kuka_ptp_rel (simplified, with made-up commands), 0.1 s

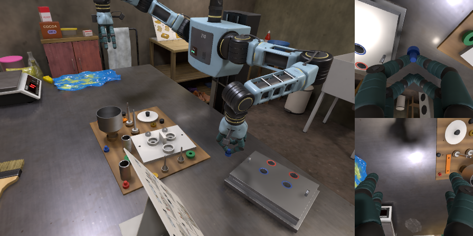R joints 124 30 -108 74 -62 98 131, 525 -169 335, 0 0 -100, 0 100 0, 112, tips 19 -66 131, 19 66 131, -19 66 131, -19 -66 131. L joints 85 110 -94 114 -82 93 -50, 258 477 111, -22 -16 -96, 60 -80 0, 4, tips 18 9 130, 19 -11 130, -19 -5 130, -19 5 130. Torso joints 678. Base. Camera 695 910 578, -39 -75 -53, -90 44 4

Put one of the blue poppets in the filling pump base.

R: PTP_REL {A1 0.02, A2 -0.05, A3 0.01, A4 -0.09, A5 0.02, A6 0.05, A7 -0.03}
L: PTP_REL {A1 -0.32, A2 2.88, A3 0.09, A4 -1.54, A5 0.11, A6 0.13, A7 -2.38}
L: GRIP(0.0)
